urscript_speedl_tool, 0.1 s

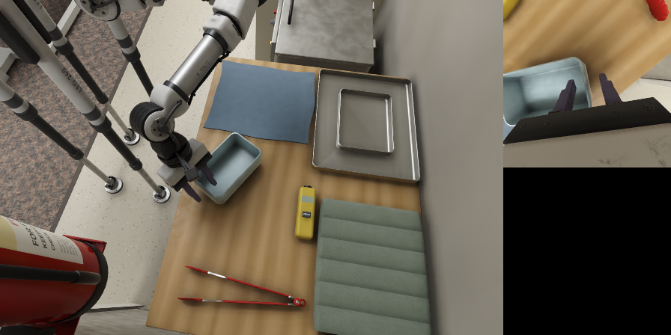R -115 664 244, 32 91 -26, -64 0 -77, 44. Camera 717, 0 91 41, 100 0 0

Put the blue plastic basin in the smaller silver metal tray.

speedl(in_tool([0.001, -0.001, 0.005, 0.00, 0.00, 0.00]), a=5)
rq_move(152)
